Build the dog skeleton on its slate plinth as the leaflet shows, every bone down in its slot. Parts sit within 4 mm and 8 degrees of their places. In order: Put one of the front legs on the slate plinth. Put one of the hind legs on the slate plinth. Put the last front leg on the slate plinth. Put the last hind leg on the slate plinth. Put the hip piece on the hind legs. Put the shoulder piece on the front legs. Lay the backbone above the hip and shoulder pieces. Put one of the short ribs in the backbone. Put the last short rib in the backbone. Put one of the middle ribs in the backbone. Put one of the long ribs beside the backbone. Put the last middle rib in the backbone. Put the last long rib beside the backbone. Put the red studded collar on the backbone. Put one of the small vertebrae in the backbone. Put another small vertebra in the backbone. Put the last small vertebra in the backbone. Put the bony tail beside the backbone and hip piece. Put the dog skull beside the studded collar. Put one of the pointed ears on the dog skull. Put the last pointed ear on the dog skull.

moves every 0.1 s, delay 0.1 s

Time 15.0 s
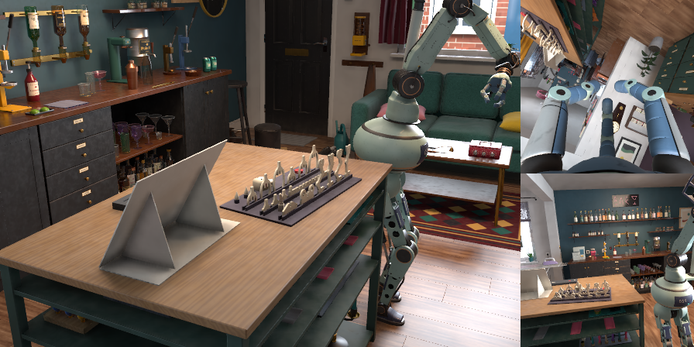C519 R739609801453554430583500444026t500479647i518511646m482511646e703515845

B446504500
B440505500
B439505500
B441505500
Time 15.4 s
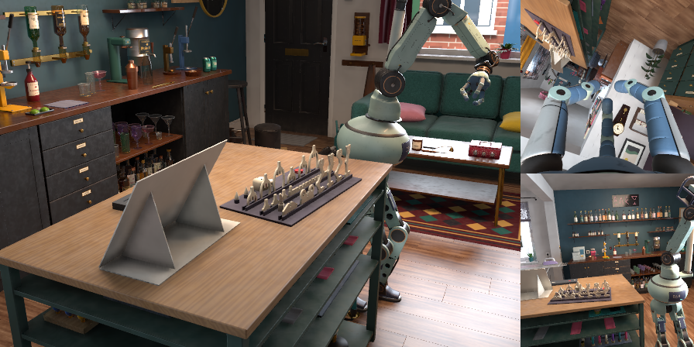C519 R718609813453554430583500444026t500479647i518511646m482511646e681516857

B447505500
B455504500
B467503500
B482502500
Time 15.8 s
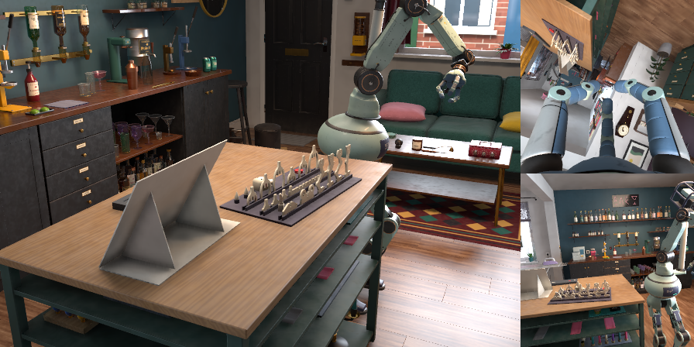C519 R700609824453554430583500444026t500479647i518511646m482511646e667515866

hold
hold
hold
hold
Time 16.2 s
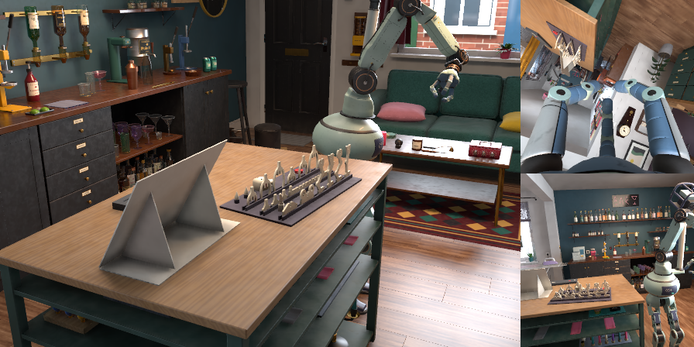C519 R697609826453554430583500444026t500479647i518511646m482511646e663515868

hold
hold
hold
hold
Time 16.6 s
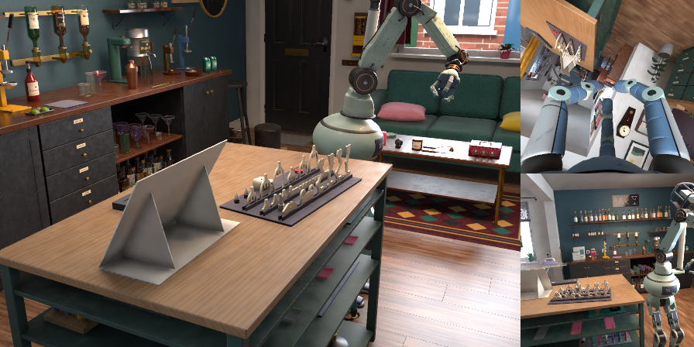C519 R697609826453554430583500444026t500479647i518511646m482511646e663515868

B494500500
B483500499
B468500497
B455501496
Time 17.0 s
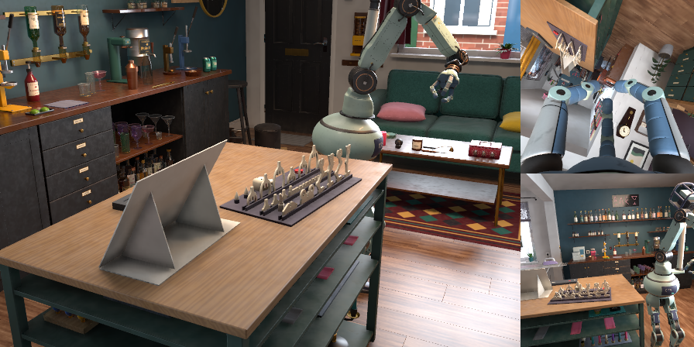C519 R694609827453554431583500444026t500479647i518511646m482511646e657515871

B446501495
B440501495
B439500495
B443500495
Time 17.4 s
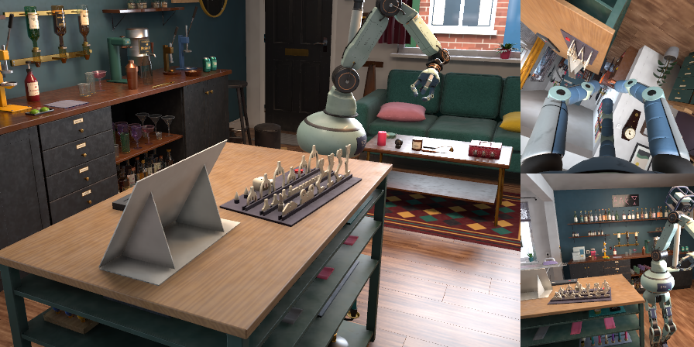C519 R671609838452554431582500443026t500479647i518511646m482511646e635516882

B450501495
B459501496
B472500498
B486500499
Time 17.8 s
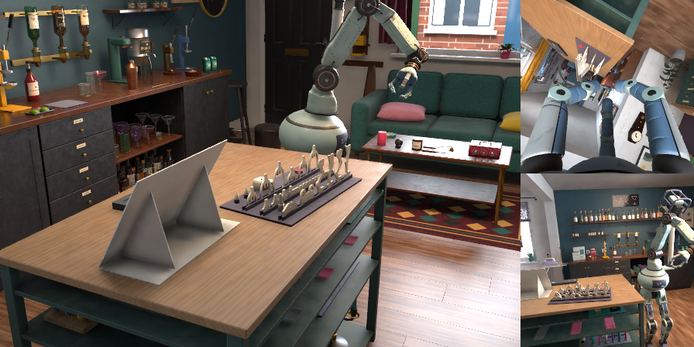C519 R652609847451554432581500442026t500479647i518511646m482511646e619515890

hold
hold
hold
hold
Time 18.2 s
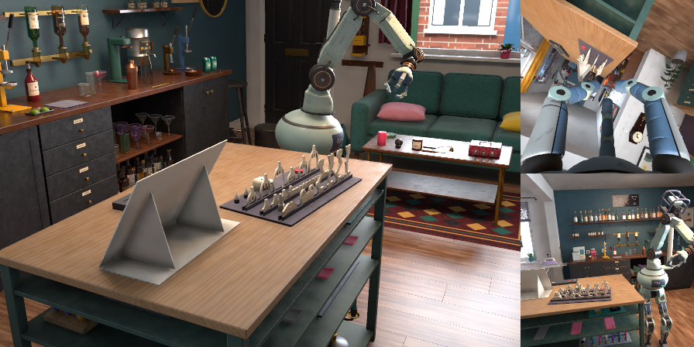C519 R651609847451554432581500442026t500479647i518511646m482511646e618515890

hold
hold
hold
R497501494
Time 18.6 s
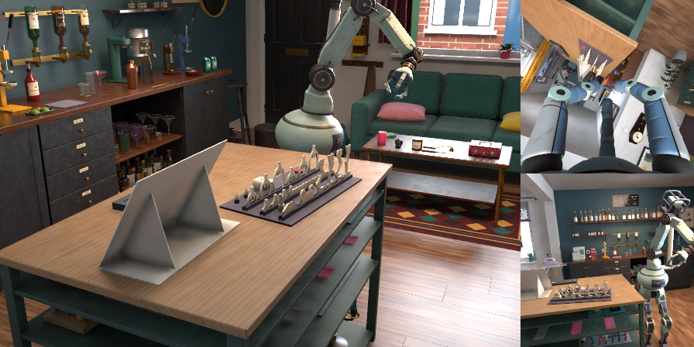C519 R651609847451554432581500442026t500479647i518511646m482511646e618515890

R492501487
R485502477
R480503467
R475504460
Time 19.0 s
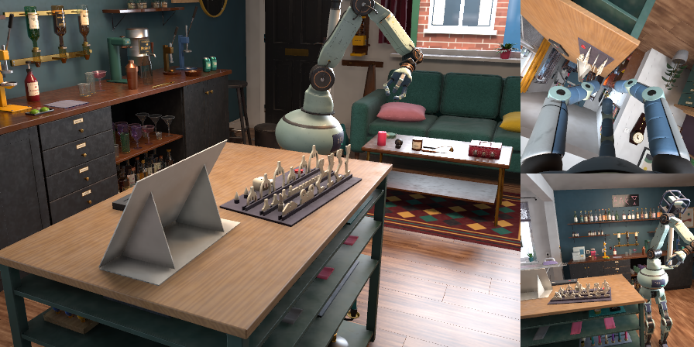C519 R646610840451554432581500442026t500479647i518511646m482511646e615514887

R473504456
R472504455
R472505455
R472505454
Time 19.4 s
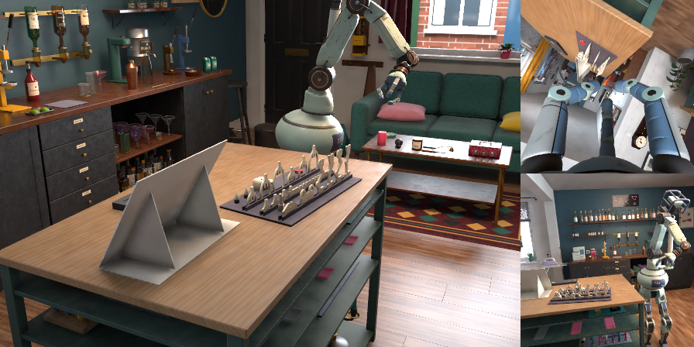C519 R636611823451554432581500442026t500479647i518511646m482511646e611513882

R472504454
R472504454
R472504454500499500500
R473504455
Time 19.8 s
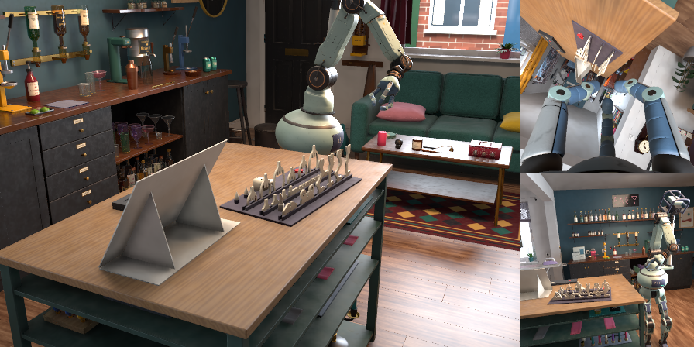C519 R624613803451554432581500442026t500479647i518511646m482511646e608513876

R473504455
R472505454
R473505454
R473505455
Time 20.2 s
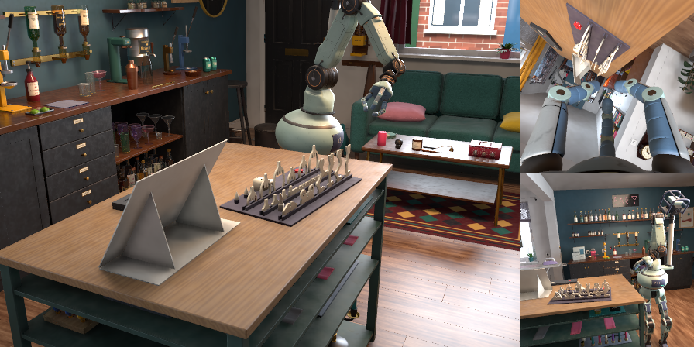C519 R610616781451555432581500442026t500479647i518511646m482511646e605515865

R473505455500499499500
R473504455
R472504453
R472505453
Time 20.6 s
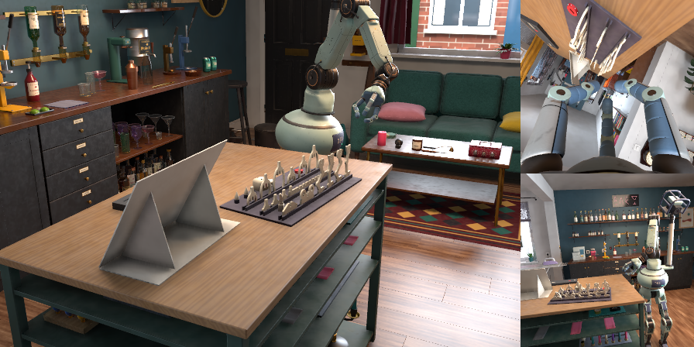C519 R598617762452555432582500442026t500479647i518511646m482511646e602519854

R473505454
R473504454
R472504454
R472505454
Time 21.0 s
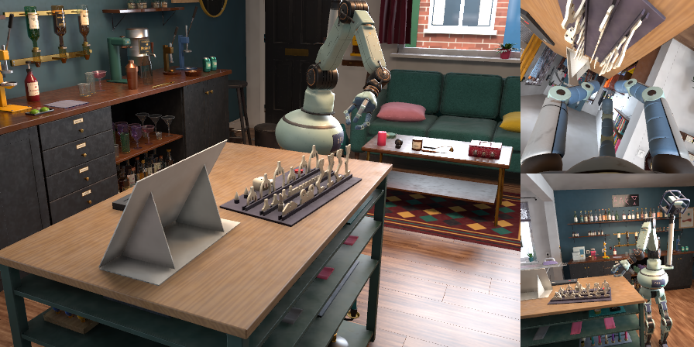C519 R587619744452555432582500442026t500479647i518511646m482511646e599523845

R473505454
R473505454
R473505454
R474505455
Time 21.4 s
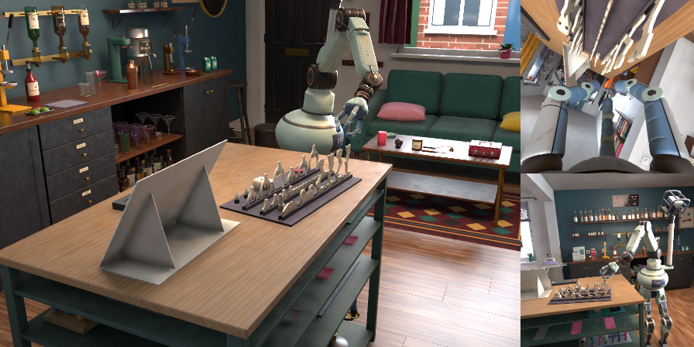C519 R575621725452555432582500442026t500479647i518511646m482511646e594531833

R475506457
R479509464
R485511473
R493511485
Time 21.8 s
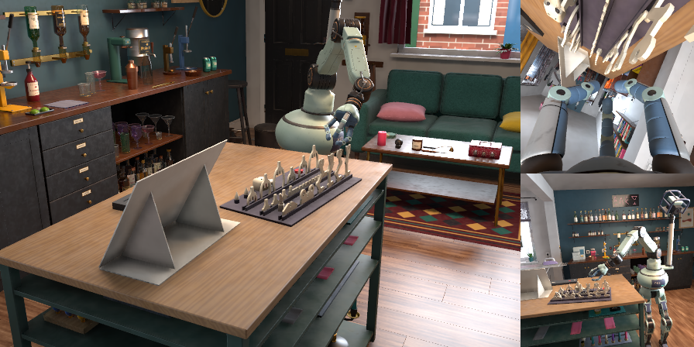C519 R563625706452555432582500442026t500479647i518511646m482511646e588544820

R497509494
hold
hold
hold
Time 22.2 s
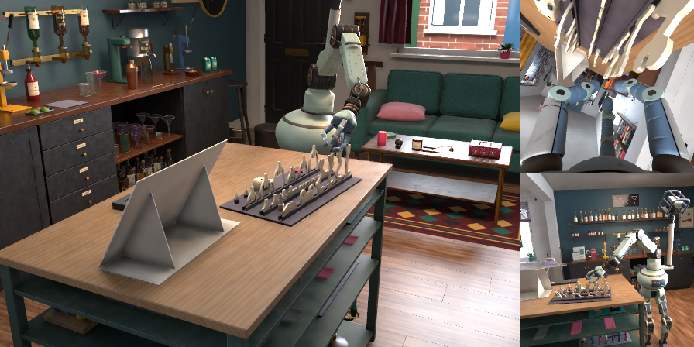C519 R562628703452555431582500443026t500479647i518511646m482511646e588546819

hold
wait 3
R500501495
R500503491
R500511492499500500500
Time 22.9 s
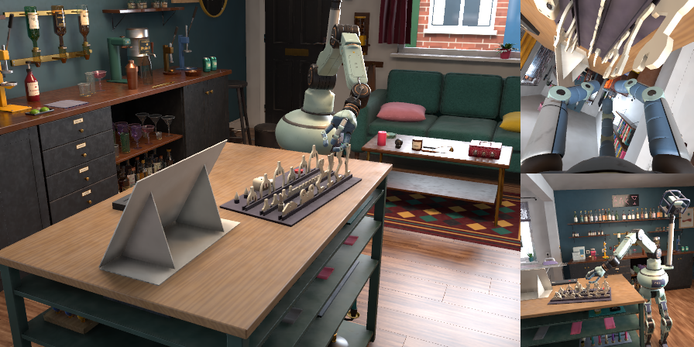C519 R562628702452555431582500443026t500479647i518511646m482511646e588548818

R500518495
R500523497
R500524499
R500518500
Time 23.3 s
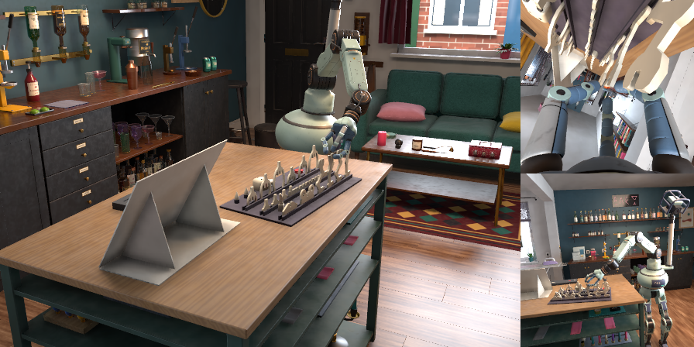C519 R562634700452554431582499443026t500479647i518511646m482511646e588552815

R500511500
hold
hold
hold
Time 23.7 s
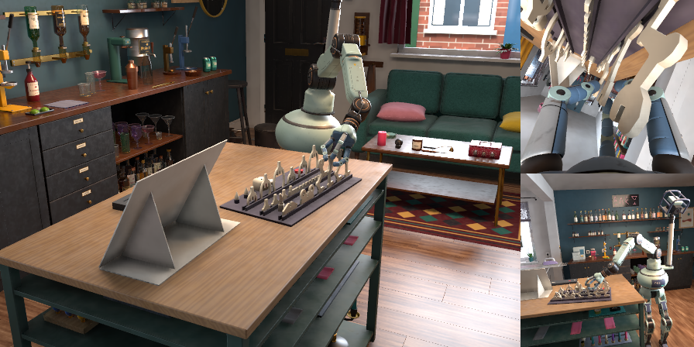C519 R562640700452554431582499443026t500479647i518511646m482511646e588555813

Rt500505500i496497500m504497500
hold
Rt500505500
Rt500505500i496498500m504498500
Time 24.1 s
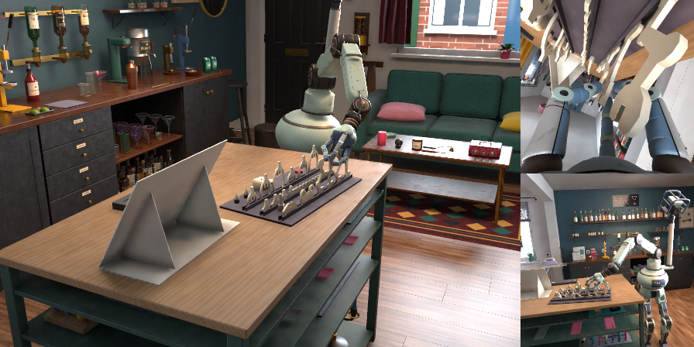C519 R562640700452554431582499443018t500483647i515509647m485509647e588555813

Rt500505500i496498500m504498500
Rt500505500i496498500m504498500
Rt500501500i496497500m504497500
Ri500499500m505497500
Rm505496499
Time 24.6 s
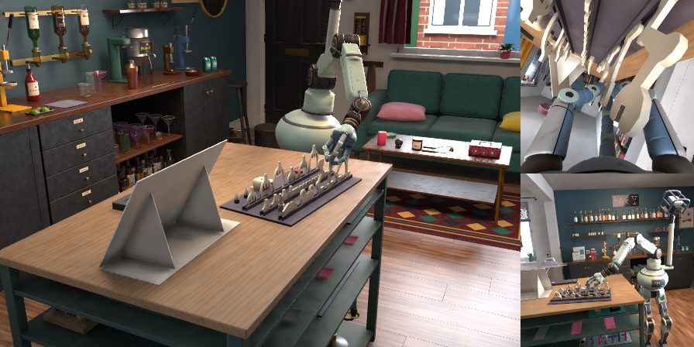C519 R562640700452554431582499443010t500487647i511507647m488507647e588555813

Rt500500499m506496499
Rt500502499i499499499m504497499
Rt500512494i486492492m513492491
Rt500522488i475486483m523486482
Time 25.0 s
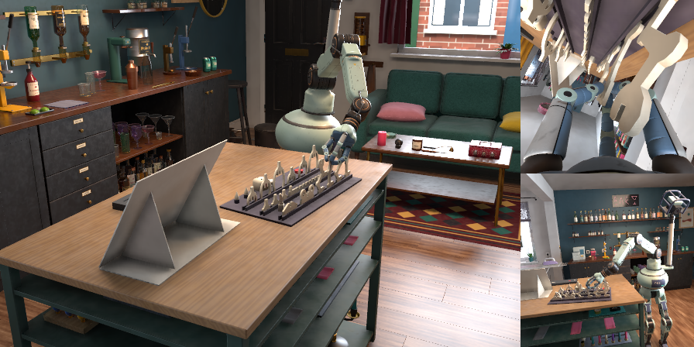C519 R562640700452554431582499443008t500486647i511506647m493505648e588555813

Rt500528482i471483475m529482472
R500498500t500526483i473484476m527482475
R500494500m526481475
R500487500i474484477
